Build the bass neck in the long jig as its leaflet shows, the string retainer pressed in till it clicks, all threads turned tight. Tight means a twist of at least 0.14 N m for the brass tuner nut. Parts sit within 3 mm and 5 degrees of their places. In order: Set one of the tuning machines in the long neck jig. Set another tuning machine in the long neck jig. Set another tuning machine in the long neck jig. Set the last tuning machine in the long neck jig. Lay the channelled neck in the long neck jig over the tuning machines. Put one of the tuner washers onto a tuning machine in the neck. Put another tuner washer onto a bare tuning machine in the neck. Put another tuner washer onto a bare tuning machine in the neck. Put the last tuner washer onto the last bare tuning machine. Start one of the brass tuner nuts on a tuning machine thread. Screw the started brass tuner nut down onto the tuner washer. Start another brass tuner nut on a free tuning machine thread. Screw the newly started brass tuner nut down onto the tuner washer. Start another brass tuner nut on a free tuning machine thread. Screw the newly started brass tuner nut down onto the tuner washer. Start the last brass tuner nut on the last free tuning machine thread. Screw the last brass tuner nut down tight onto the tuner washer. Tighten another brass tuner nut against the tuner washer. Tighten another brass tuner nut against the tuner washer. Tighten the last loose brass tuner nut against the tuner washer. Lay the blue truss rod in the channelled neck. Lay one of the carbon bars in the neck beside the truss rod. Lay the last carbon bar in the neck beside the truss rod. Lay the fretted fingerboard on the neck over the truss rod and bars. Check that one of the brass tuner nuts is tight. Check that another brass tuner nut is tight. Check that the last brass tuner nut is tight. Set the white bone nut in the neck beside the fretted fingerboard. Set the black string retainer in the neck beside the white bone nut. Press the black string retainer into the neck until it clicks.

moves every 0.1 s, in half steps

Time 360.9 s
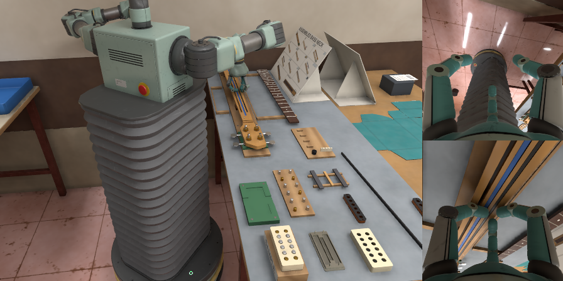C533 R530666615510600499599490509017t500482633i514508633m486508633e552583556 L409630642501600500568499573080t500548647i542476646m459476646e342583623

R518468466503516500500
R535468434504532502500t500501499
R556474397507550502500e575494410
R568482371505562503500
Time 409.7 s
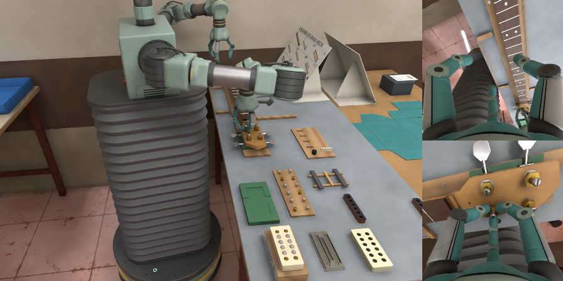C533 R528664523500600500438500422013t500486646i515505646m490509645e546589457 L506630638501600500596499527081t500549647i542476646m458475647e445585671

Ri472489482m520482485
hold
hold
R499498496500518500500t501520489i472491483m518482485
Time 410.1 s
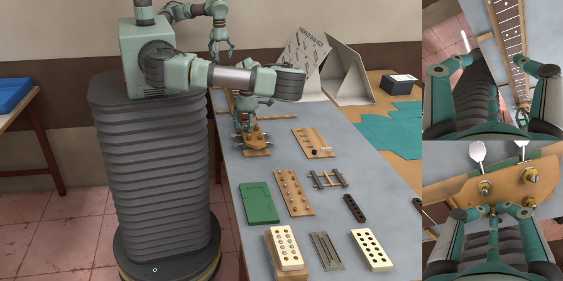C533 R528664523501600500435500424013t500486646i515505646m490509646e546590457 L506630638501600500596499527081t500549647i542476646m458475647e445585671

R499498496500530500500
R499498496500530500500t501520489m517481486
hold
Rt501519489i471493483m515480486
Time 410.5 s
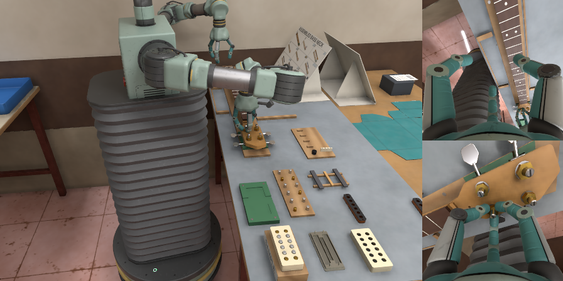C533 R528664523501600500425501434013t500486646i515504646m490509646e546591456 L506630638501600500596499527081t500549647i542476646m458475647e445585671

hold
Rt501519489i471494483m515479486
R499498496500504500500t501520489i470494483
R499498496500518500500t501520489m515478485
R499498496500530500500t502520489i470495483
R500498494500530500500t502520489
